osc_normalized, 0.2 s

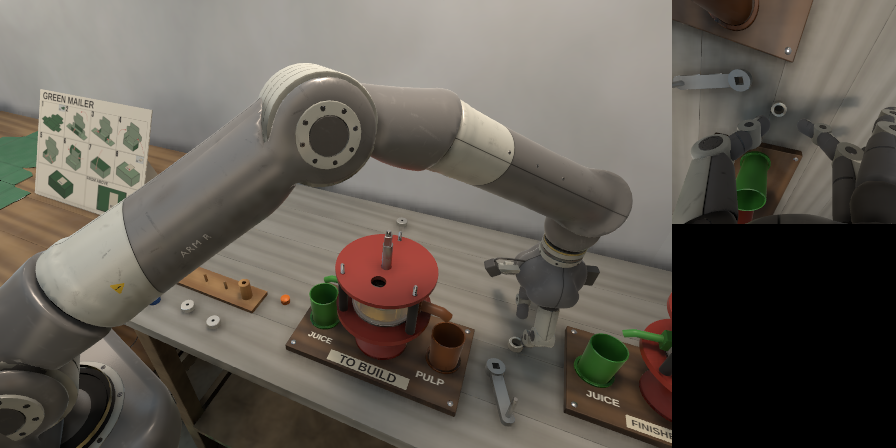R 662 -367 65, 4 3 -100, 87 49 5, 36, tips 0 -31 176, 30 122 159, 0 28 178, -30 120 161. Base. Camera 98 -404 658, 60 51 -61, 63 -77 -3

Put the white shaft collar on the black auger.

[-0.003, -0.003, -0.024, 0.000, 0.000, 0.000, 0.52, 0.000, 0.000, 0.000, 0.000, 0.000, 0.000, 0.000, 0.000, 0.000, 0.000, 0.009, -0.005, 0.000, 0.000, 0.000]
